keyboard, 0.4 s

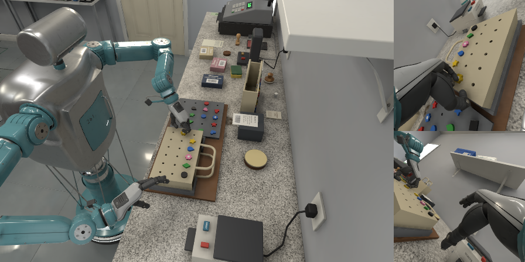R -134 705 408, 66 63 41, 52 -77 37, 96, tips 15 -12 123, 21 106 124, 4 106 125. L -70 778 756, 0 100 0, -75 0 66, 16, tips 18 -24 107, 18 -66 103, 6 -44 74. Base. Camera 859, 0 72 70, 100 0 0

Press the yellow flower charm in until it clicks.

L> r21 thumb 0 -4 -1 index 1 2 -2
